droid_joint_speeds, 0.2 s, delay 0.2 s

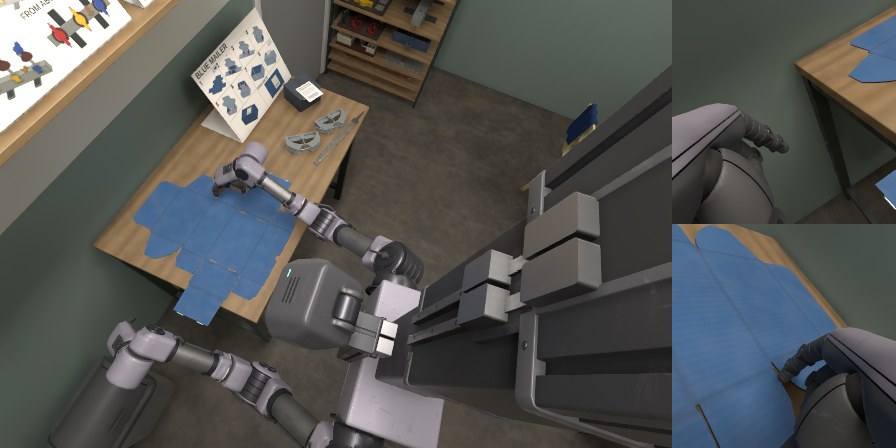R joints 40 25 77 39 -84 -26, 644 -414 834, 2 0 -100, 92 39 2, 54, tips 15 0 124, 25 94 125, 5 44 74, -11 40 67, -27 38 60. L joints 42 -14 88 3 -95 1, 645 111 890, -5 -22 -97, -98 20 0, 65, tips 15 8 124, 25 -101 126, 5 -43 74, -11 -40 66, -27 -37 59. Torso joints 317. Base. Camera 190 99 1940, 4 -43 -90, -95 -30 10

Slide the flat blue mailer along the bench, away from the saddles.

[-0.10, -0.18, 0.27, -0.12, -0.13, 0.07, 0.47, 0.000, 0.000, 0.000, 0.000, 0.000, 0.000, 0.000, 0.000, 0.000, 0.000, 0.000, 0.000, 0.000, 0.000, 0.000, 0.00, 0.00, 0.00, 0.00, 0.00, 0.00, 0.33, 0.000, 0.000, 0.000, 0.000, 0.000, 0.000, 0.000, 0.000, 0.000, 0.000, 0.000, 0.000, 0.000, 0.000, 0.000, 0.000, 0.000, 0.000, 0.00]
